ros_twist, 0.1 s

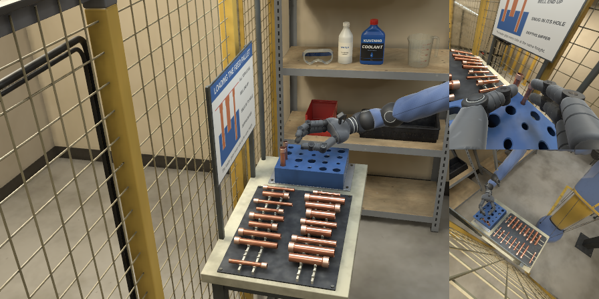R 880 -488 132, 60 79 -10, 77 -54 33, 22, tips 0 -23 177, 15 22 178, -15 22 178. Base. Camera 140 1022 976, 52 -72 -46, -83 -55 -7

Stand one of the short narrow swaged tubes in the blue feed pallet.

twist: {linear: {x: -0.071, y: 0.098, z: 0.020}, angular: {x: -1.26, y: -0.54, z: 0.39}}
gripper: {position: 0.023}
thumb: {thumb_x: 0.000, thumb_y: 0.000, thumb_z: 0.000}
index: {index_x: 0.000, index_y: 0.000, index_z: 0.000}
middle: {middle_x: 0.000, middle_y: 0.000, middle_z: 0.000}
cmd_vel: {linear: {x: 0.000, y: 0.000}, angular: {z: 0.00}}
